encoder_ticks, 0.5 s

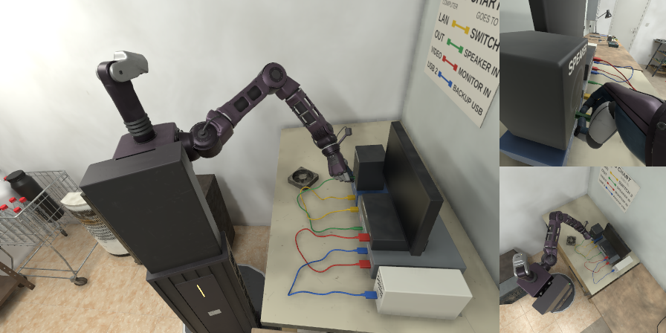R joints 125 53 115 97 -32 27 -6, -19 -617 964, -25 -50 -83, -89 45 0, 1, tips 12 29 90, 15 46 92, 5 38 53, -8 36 47, -18 35 43. Torso joints 709. Base. Camera -642 -239 1632, 79 -4 -62, -19 -97 -18
3465,2651,3352,3154,1682,2353,1983,1,12,29,90,15,46,92,5,38,53,-8,36,47,-18,35,43,709,0,0,2048

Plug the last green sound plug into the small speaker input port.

3450,2632,3352,3187,1671,2315,1991,0,19,50,75,22,24,74,5,38,53,-9,36,47,-18,35,43,709,0,0,2048
